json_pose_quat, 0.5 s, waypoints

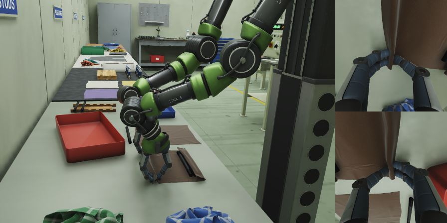R 449 -110 837, 0 0 -100, 100 0 0, 10, tips 0 -14 145, 12 12 147, -12 14 146. L 450 88 837, 0 0 -100, -100 1 0, 9, tips 0 13 145, 12 -12 146, -12 -13 146. Base. Camera 609 937 1316, -21 -93 -29, -98 21 4
{"right": {"position": [0.449, -0.110, 0.837], "rotation": [0.001, 0.708, 0.706, 0.000], "gripper": 0.010, "thumb": [0.000, -0.014, 0.145], "index": [0.012, 0.012, 0.147], "middle": [-0.012, 0.014, 0.146]}, "left": {"position": [0.450, 0.088, 0.837], "rotation": [0.002, 0.705, -0.709, 0.000], "gripper": 0.009, "thumb": [0.000, 0.013, 0.145], "index": [0.012, -0.012, 0.146], "middle": [-0.012, -0.013, 0.146]}, "base": [0.000, 0.000, 0.000]}

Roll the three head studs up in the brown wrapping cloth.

{"right": {"position": [0.443, -0.111, 0.835], "rotation": [0.004, 0.708, 0.706, 0.002], "gripper": 0.000, "thumb": [0.000, -0.005, 0.145], "index": [0.012, 0.003, 0.147], "middle": [-0.012, 0.006, 0.146]}, "left": {"position": [0.445, 0.088, 0.835], "rotation": [-0.001, 0.706, -0.709, 0.001], "gripper": 0.000, "thumb": [0.000, 0.006, 0.146], "index": [0.012, -0.002, 0.146], "middle": [-0.012, -0.006, 0.146]}}
